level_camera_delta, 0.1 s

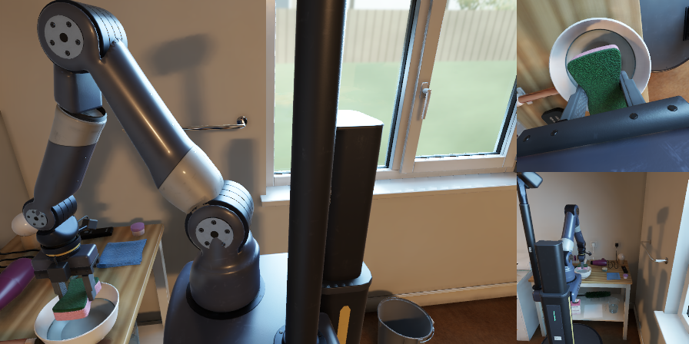R -413 505 514, 0 100 0, 99 0 13, 48. Camera 1378, 0 37 93, 100 1 0

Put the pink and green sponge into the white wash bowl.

R497535501500500500498
